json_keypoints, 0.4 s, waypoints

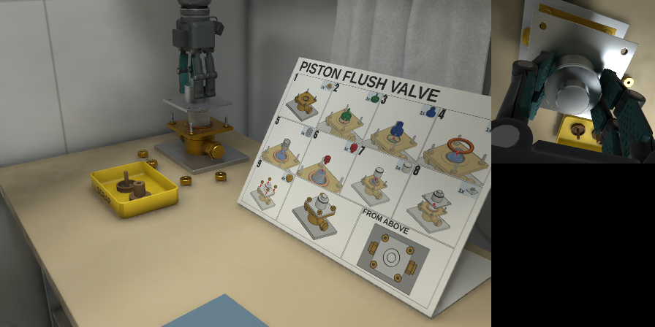R 849 223 169, -1 0 -100, 2 -100 0, 53. Camera 333 -757 437, 51 77 -38, 83 -55 0
{"arm": {"points": [851.0, 223.4, 288.9, 848.8, 259.8, 168.8, 850.1, 186.4, 168.9]}}

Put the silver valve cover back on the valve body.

{"arm": {"points": [857.2, 232.3, 285.0, 856.3, 264.8, 165.1, 857.4, 200.4, 165.0]}}
